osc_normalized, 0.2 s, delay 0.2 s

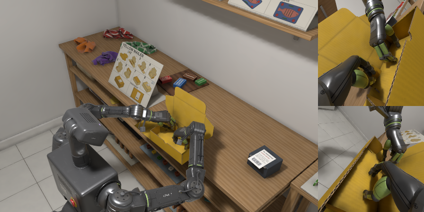R 565 -36 858, 15 2 -99, 1 100 2, 50, tips 15 14 124, 24 80 126, 7 79 125, -10 40 66, -22 39 60. L 595 81 886, 48 -13 -87, -63 64 -44, 4, tips 15 -37 125, 24 -56 125, 6 -57 126, -10 -40 66, -22 -39 59. Base. Camera -303 -823 2022, 53 59 -61, 74 -67 0

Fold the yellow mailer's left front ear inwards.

[0.000, 0.000, 0.000, 0.000, 0.000, 0.000, -0.15, 0.000, 0.000, 0.000, 0.000, 0.000, 0.000, 0.000, 0.000, 0.000, 0.000, 0.000, 0.000, 0.000, 0.000, 0.000, -0.019, 0.135, -0.001, -0.036, 0.063, -0.214, 0.90, 0.000, 0.000, 0.000, 0.000, 0.000, 0.000, 0.000, 0.000, 0.000, 0.000, 0.000, 0.000, 0.000, 0.000, 0.000, 0.000, 0.000, 0.000]
